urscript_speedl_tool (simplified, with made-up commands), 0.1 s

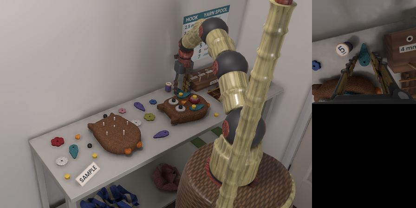R 213 1063 1602, 0 100 0, 88 1 48, 51. Base. Camera 1085, 4 59 81, 100 -7 0

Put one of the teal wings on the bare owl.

speedl(in_tool([0.000, 0.000, 0.000, 0.00, 0.00, 0.00]), a=5)
rq_move(157)
set_base([0.000, 0.000, 0.00])
